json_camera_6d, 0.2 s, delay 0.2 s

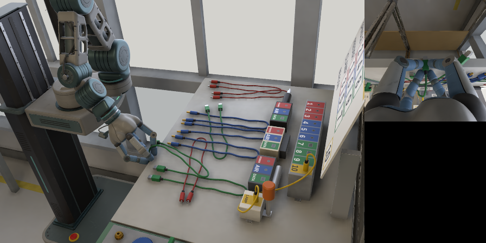R -105 107 1174, 64 72 26, 74 -67 5, 17, tips 0 -19 157, 21 0 157, 0 16 155, -15 0 156. Base. Camera 1634, -12 -80 -59
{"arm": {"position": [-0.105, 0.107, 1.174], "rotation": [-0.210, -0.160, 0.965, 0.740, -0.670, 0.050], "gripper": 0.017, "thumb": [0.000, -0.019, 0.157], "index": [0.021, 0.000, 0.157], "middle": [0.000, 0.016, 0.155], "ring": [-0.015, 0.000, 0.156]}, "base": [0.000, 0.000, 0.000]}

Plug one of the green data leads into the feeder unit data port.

{"arm": {"position": [-0.106, 0.098, 1.168], "rotation": [-0.227, -0.175, 0.958, 0.756, -0.652, 0.060], "gripper": 0.000, "thumb": [0.000, -0.004, 0.149], "index": [-0.005, 0.000, 0.142], "middle": [0.000, -0.003, 0.144], "ring": [0.003, 0.000, 0.145]}, "base": [0.000, 0.000, 0.000]}
